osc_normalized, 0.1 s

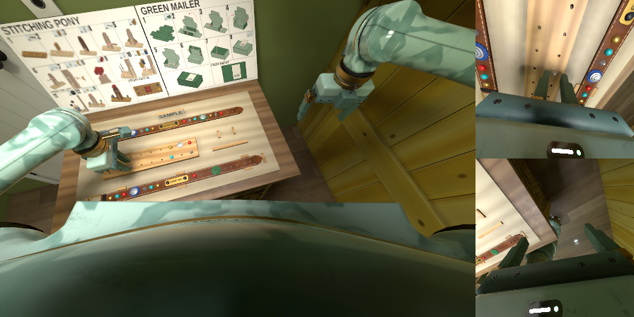R 409 -240 1028, -1 0 -100, 0 -100 0, 110. L 306 380 900, 0 0 -100, -96 -28 0, 22. Base. Camera 109 0 1398, 40 0 -92, 0 -100 0

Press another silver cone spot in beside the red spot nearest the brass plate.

[0.000, 0.000, 0.000, 0.000, 0.000, 0.000, -1.00, 0.000, 0.000, -0.038, 0.000, 0.000, 0.000, 0.60, 0.000, 0.000, 0.000]
